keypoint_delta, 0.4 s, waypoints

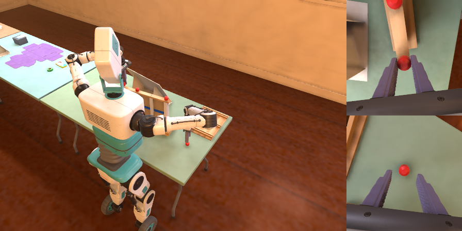R 110 1258 1176, 0 100 0, -27 0 -96, 53. L -359 1010 1483, 0 100 -1, -43 -1 -90, 28. Base. Camera 1334, 0 66 75, 100 -1 0

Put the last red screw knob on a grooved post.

R500500500 L501502500512501526488500476 B500500500
